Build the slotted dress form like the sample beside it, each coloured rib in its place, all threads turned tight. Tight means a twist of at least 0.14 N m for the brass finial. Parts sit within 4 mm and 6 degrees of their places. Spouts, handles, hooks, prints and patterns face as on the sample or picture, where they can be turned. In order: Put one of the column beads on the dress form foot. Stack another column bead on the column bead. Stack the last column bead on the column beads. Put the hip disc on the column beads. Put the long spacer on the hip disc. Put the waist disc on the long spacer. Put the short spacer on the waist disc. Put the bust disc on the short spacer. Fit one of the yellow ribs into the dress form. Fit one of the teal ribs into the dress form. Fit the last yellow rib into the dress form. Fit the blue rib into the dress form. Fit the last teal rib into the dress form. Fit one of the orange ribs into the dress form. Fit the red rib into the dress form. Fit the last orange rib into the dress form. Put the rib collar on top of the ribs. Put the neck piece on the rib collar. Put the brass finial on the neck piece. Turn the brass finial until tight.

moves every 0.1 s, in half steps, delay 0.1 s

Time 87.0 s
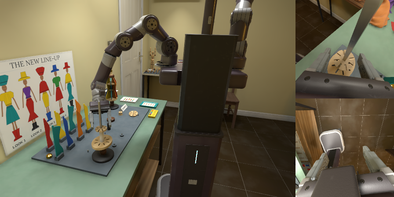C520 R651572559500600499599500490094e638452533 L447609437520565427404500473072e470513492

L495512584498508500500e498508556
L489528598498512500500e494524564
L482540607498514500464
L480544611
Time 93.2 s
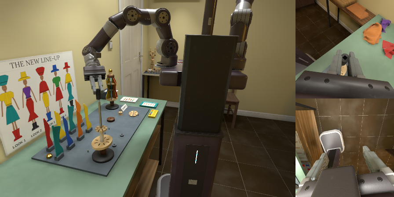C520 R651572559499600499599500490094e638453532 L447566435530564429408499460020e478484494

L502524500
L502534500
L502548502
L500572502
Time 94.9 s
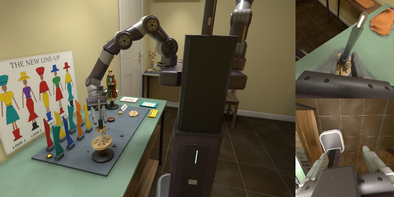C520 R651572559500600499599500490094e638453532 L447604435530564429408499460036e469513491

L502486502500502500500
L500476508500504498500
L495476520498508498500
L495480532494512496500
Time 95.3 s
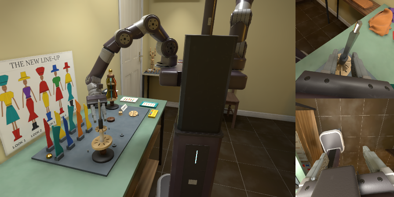C520 R651572559500600499599500490094e638453532 L446601436529564428407499462036e469510492

L491486540490520494500
L491494542490526492500
L491500542490528492500
L493502542490528492500
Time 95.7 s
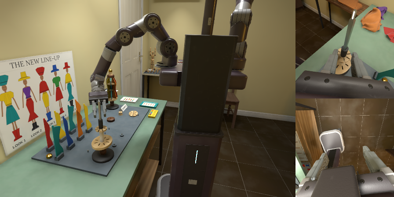C520 R651572559500600499599500490094e638453532 L444599445520558421403502477036e470508498

L493504542490530492500
L495504542490530492500
L496508544492530492500
L496510546492530492500
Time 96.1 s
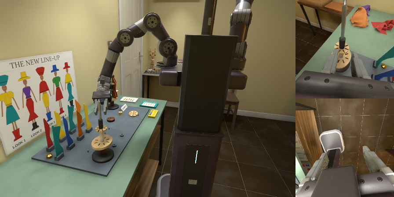C520 R651572559500600499599500490094e638453532 L442600454505551414400508499036e471510506

L498512548492532492500
L498514550494534490500
L500514550494534490500
L500516550494534490540
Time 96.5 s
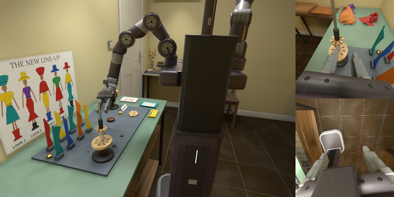C520 R651572559500600499599500490094e638453532 L441603464487547412404515522036e473512514

L502518552494536490540
L502518554494538488538
L504518552494538488500
L504520550496536490500
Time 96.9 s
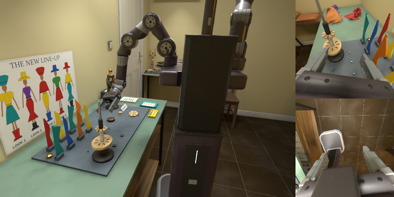C520 R651572559500600499599500490094e638453532 L441607476468544416415525546085e476515521

L504520550496536490500
L506520552496538490500e509512528
L506520552496538490500
L506520552496538490500
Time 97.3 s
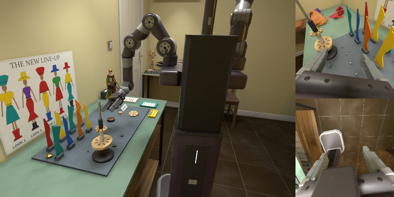C520 R651572559500600499599500490094e638453532 L442611487450545426432533566085e479517528

L510520554498540492500e509512524
L512520556498542492500e507512524
L512522562500546492500e509514524
L514524569500550490500e509516520
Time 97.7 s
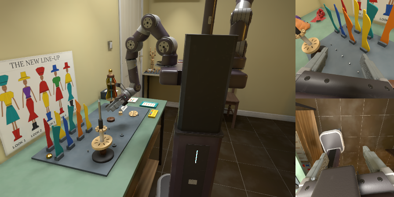C520 R651573559499600499599500490094e639452533 L444616500433547443457538582085e481520533

L517526573502554490500e510514514
L519526577504558490500e504518510
L525526583506564490500e502516500
L529526589508568488500e494518492
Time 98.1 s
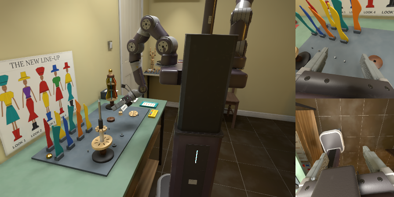C520 R651573560499600499599500490094e639452533 L447622516419553474496539592085e483523538

L533524591508568488500e483516479
L537524591510570486500
L545524598513576484500
L552524602515580483500
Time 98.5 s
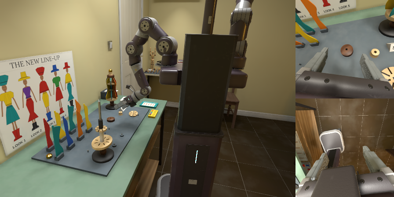C520 R651573560499600499599500490094e639452533 L454627536423561518544532584085e481527535

L555522598517578481500
L555520588515574481500
L551518576513566482500
L546520564511558482500
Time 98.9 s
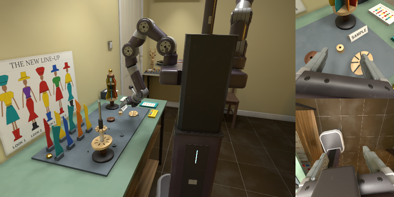C520 R651572559499600499599500490094e639452533 L465633556453565559585516550085e476528526

L542522554509550484500
L536524543507544484500
L529520531506534488500
L519516519504524492500
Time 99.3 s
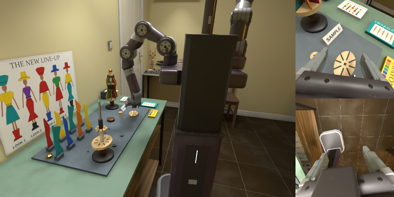C520 R651572559499600499599500490094e639452533 L474638567484565574598504519085e473532527

L510508508502512494500
hold
hold
L500498500
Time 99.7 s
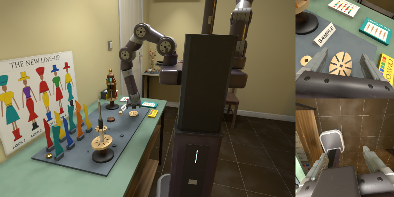C520 R651572559499600499599500490094e639452533 L476640569492565576599500511085e471534527

L500500500
L500510500
L500522500502502502500
L498534500
L498540498
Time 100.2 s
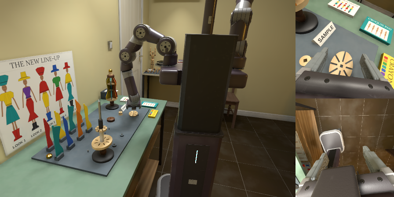C520 R651572559499600499599500490094e639452533 L476642569492564576599501510085e472537527

L500534498
L500524498
hold
L500502500500500500460
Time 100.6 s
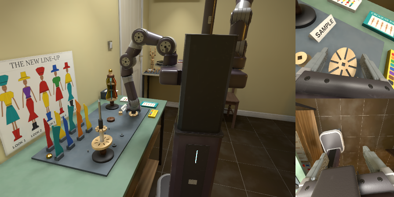C520 R651572559499600499599500490094e639452533 L475650569492564577600501510085e472545526

L502498500500500500460
L502498498500500500460
L502498498500500500490
L500500500500500500490
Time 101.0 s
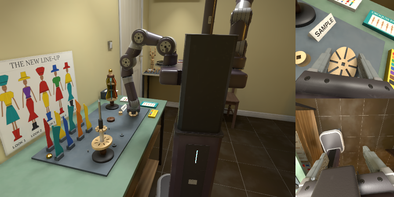C520 R651572559499600499599500490094e639452533 L475650569492564577600501510068e472545526

L500498500500500500490
hold
hold
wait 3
L502488498
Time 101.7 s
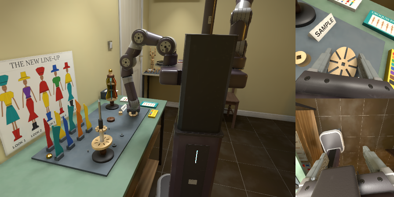C520 R651572559499600499599500490094e639452533 L475650569492564577600501510068e472545526

L502474498500498500500
L498458496498492502500
L498450492496486504500
L497448482494476506500
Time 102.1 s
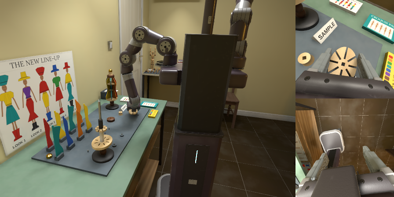C520 R651572559500600499599500490094e639452533 L475644569488565575599502514068e472540527

L493452472490468508500
L489452460484462509500
Re500500498 L488452448480456509500e531440525
L488452438476452507500
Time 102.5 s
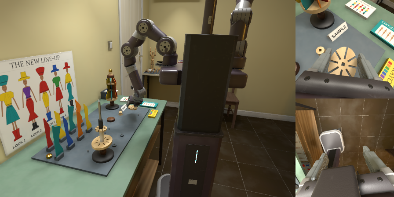C520 R651573559500600499599500490094e639452533 L473633562468570564593509537068e475528530

L486454431472450505500
L485454425470446503500
L483452417466442501500
L481448409464438497500
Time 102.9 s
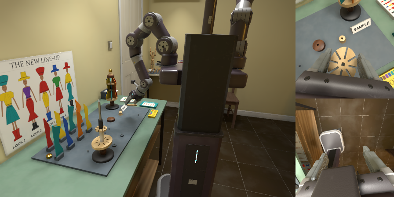C520 R651573559500600499599500490094e639452533 L471623547448579533573521565068e481514537

L483446405466436493500
L485448407470438491500
L487452413474440491500
L487454419480444493500
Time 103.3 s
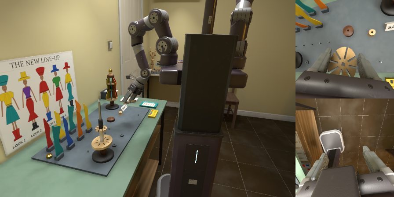C520 R651573560499600499599500490094e639452533 L468612528448585491541534584068e485498542

L489456426486448496500
L489458428492450498500
L488460430494452500500
L486460433498452504500
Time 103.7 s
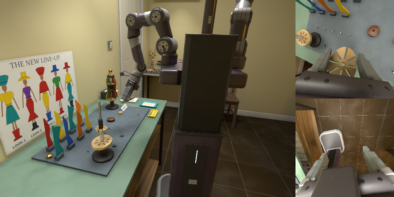C520 R651573560499600499599500490094e639452533 L465603512459585467509540591068e482487537

L486460435500454508500
L484462437502458512500
L484466441502460514500
L484466443501460518500
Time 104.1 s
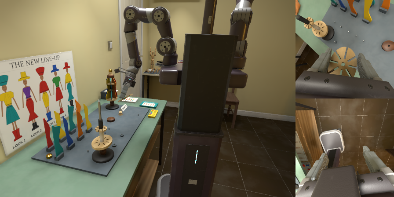C520 R651572559499600499599500490094e639452533 L462595499466583456478538590068e480479527

L484464445501460522500
L482462443501460526500
L480462439501458530500
L480462437499458532500
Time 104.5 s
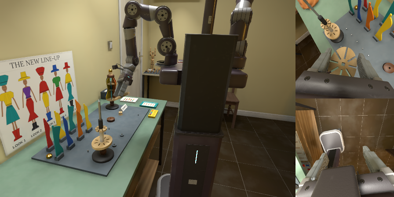C520 R651572559499600499599500490094e639452533 L459588487467579448447531579068e482475518

L480460435495458532500
L480462439493460530500
L480464441493462526500
L480464439493462524500
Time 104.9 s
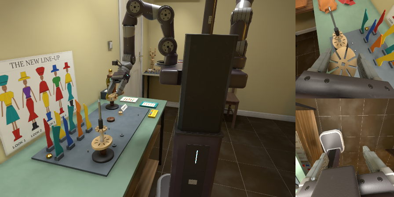C520 R651572559499600499599500490094e639452533 L455580474468570436421518559068e484472512

L480464439493460524500
L480466441495462520500
L482470445500464514500
L484474447502466512500
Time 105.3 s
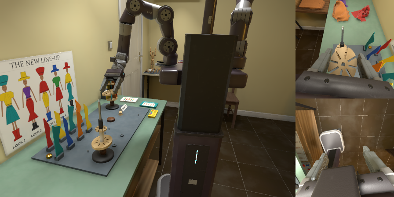C520 R651572559499600499599500490094e639452533 L451573461478564426406506534068e483471507

L484480453502470510500
L487486466504476506500
L493492478504484504500
L496496488
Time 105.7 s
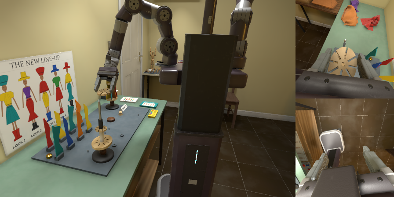C520 R651572559499600499599500490094e639452533 L448570452489565424401500514068e482470503

hold
hold
hold
L500498490
L499496474
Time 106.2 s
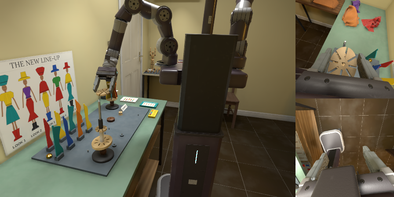C520 R651572559499600499599500490094e639452533 L448570451490565424401499513068e481470502

L496496454
L494496440
L494496436
L494498440
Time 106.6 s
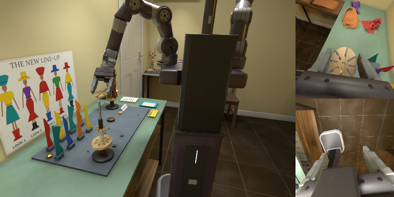C520 R651572559499600499599500490094e639452533 L447569442490565424401499513068e482471496

L495502458500502500500
L499506478
L500510494
L502514500
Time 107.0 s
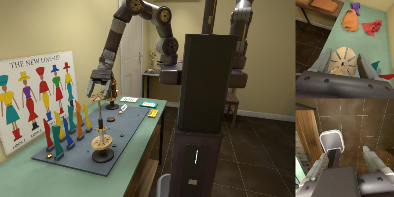C520 R651572559499600499599500490094e639452533 L446570433490565425401500513068e482472491

L502518502498500500500
L502522502496500502500
L502522502494500502500
L502522502
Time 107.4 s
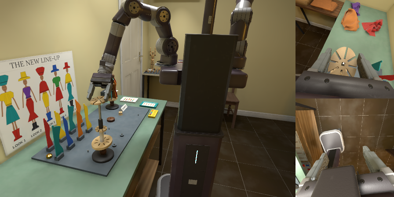C520 R651572559499600499599500490094e639452533 L446574432489564424401499513068e480476490

L502536502498500500500
L502550502
L502564502
L502568502
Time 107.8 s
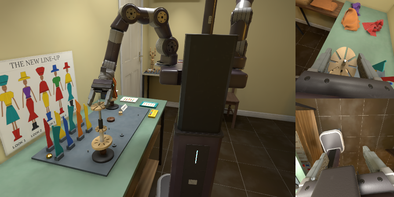C520 R651572559499600499599500490094e639452533 L446582432490561422401500513068e476483489

L502558502
L502540502502502500500
L502526502
L502516502504500500517
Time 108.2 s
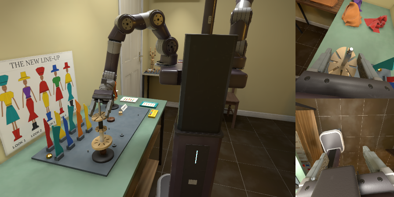C520 R651572559499600499599500490094e639452533 L446594432489562422401500513068e472494487

L502508502
hold
hold
hold
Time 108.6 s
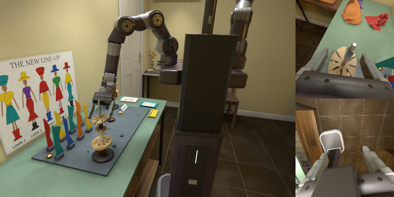C520 R651572559500600499599500490094e639452533 L446597432489563423401499513085e472496487

hold
L502486500
L502472502
L502446502
L502426500
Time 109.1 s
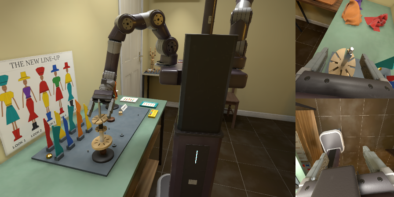C520 R651572559500600499599500490094e639452533 L446593432489563423401500513085e473493487

L502414500
L502418500
L500436500
L500460500
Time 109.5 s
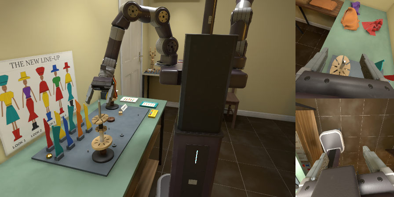C520 R651572559500600499599500490094e639452533 L446576432489563423401499514085e479479490

L500482500
hold
hold
L502498500 B497501499
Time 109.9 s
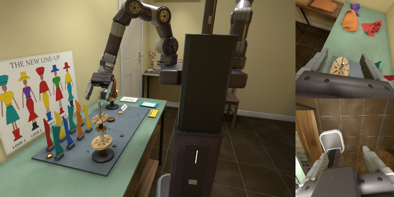C520 R651572559500600499599500490094e639452533 L446573432489563423401499513085e481475490

B490502497
B479504493
B468506490
B458508487
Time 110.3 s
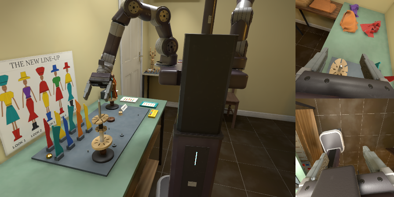C520 R651573554499600498599501488094e638452528 L444572430488563423401499515085e479475487

B450510484
B443511482
B439512480
B437513480
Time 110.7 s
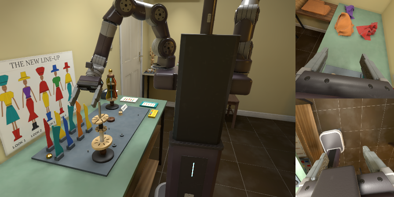C520 R646572527499600499599500483094e633452505 L434573413484563424402499520085e473475471

B436513479
B437513480
B441512481
B446511483
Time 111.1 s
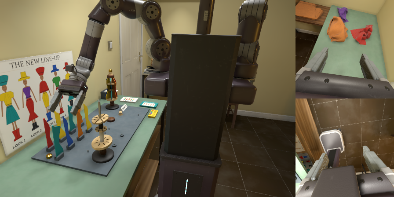C520 R639572496499600499597500477094e625452475 L420573396480563425403499525085e463475452

B454509485
B463507488
B473505491
B483503495
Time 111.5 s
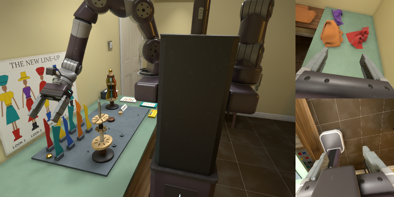C520 R634572475499600500596500473094e618452454 L410573384477563426404500529085e455475437

hold
hold
hold
hold
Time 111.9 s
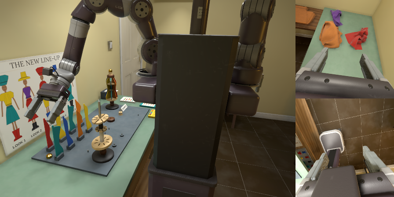C520 R633572473499600499596500473094e617452449 L409573383476563426405499530085e453475434

hold
L500498510502508498500
L499492528506518498500
L498486552510534496500
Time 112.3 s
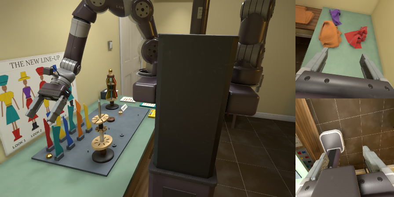C520 R633572473499600499596500473094e616452449 L409573384474564428406500534085e454475434

L499484574512546494500
L499482590514556490500
L496484600514560489500
L494488608514564487500
